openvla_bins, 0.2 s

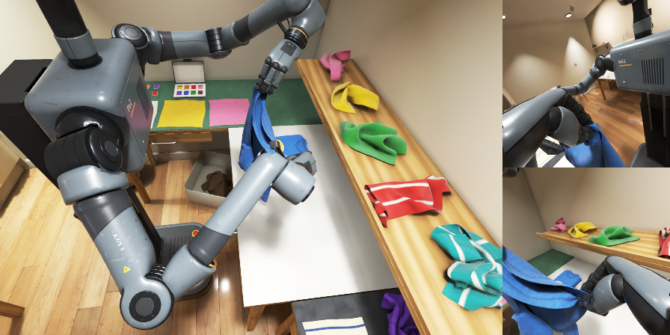R 108 -16 722, -36 0 93, 88 -32 34, 0, tips 15 37 124, 24 50 125, 6 49 125, -13 47 121. L 30 -235 698, -43 66 61, 28 -54 79, 0, tips 16 -39 124, 24 -51 125, 6 -50 126, -13 -48 121. Base. Camera 1721, 5 -64 -77

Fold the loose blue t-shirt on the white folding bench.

130 132 107 113 134 132 0 128 128 128 128 128 128 128 128 128 128 128 128 129 131 131 127 133 128 0 128 128 128 128 128 128 128 128 128 128 128 128 128 128 128
